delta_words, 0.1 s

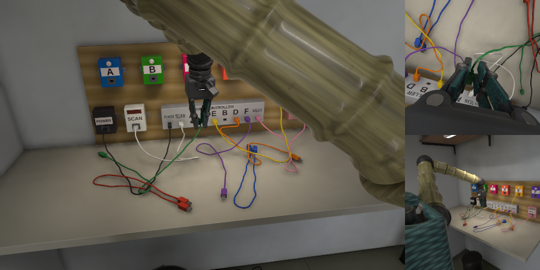R -19 363 843, -4 99 14, -97 -1 -23, 16. Base. Camera 527, -1 44 90, 100 3 0

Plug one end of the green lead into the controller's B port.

R right 43 down 1 away 8 cw 3 close 16 B500500500
